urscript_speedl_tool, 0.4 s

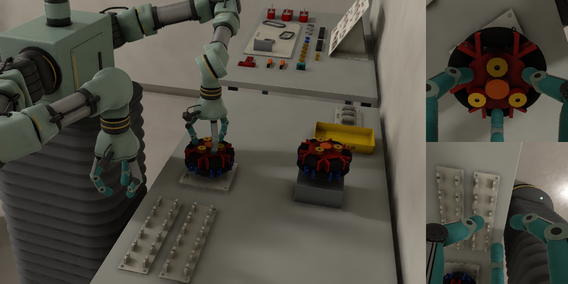R -190 632 894, 0 100 0, -81 0 59, 39, tips 0 -27 147, 24 13 147, -24 14 146. L 7 715 1245, 0 100 0, -96 0 27, 69, tips 0 44 146, 36 -21 147, -37 -21 146. Base. Camera 1651, 1 50 87, 100 -2 0

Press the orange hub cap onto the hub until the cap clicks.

speedl(in_tool([0.000, 0.000, 0.000, 0.00, 0.00, 0.00]), a=5) # right
rq_move(186) # right
set_thumb([0.000, 0.000, 0.000]) # right
set_index([0.000, 0.000, 0.000]) # right
set_middle([0.000, 0.000, 0.000]) # right
speedl(in_tool([-0.122, 0.044, -0.077, 0.00, 0.00, -0.23]), a=5) # left
rq_move(71) # left
set_thumb([0.000, 0.013, 0.000]) # left
set_index([0.011, -0.007, 0.000]) # left
set_middle([-0.011, -0.007, 0.001]) # left
set_base([0.000, 0.000, 0.000])
